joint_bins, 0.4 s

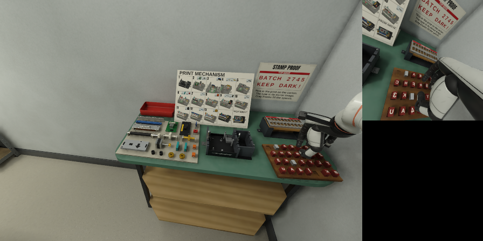R joints 25 -8 110 -4 53 -31, 540 -176 82, -6 1 -100, 97 -22 -6, 24, tips 24 43 155, 22 114 177, 9 62 106, -14 57 94, -30 56 85. Torso joints 304. Base. Camera 24 180 535, 77 22 -60, 28 -96 0

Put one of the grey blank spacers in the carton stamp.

124 120 141 120 114 156 33 128 129 128 130 116 114 128 128 128 128 128 128 128 128 128 128 128 128 128
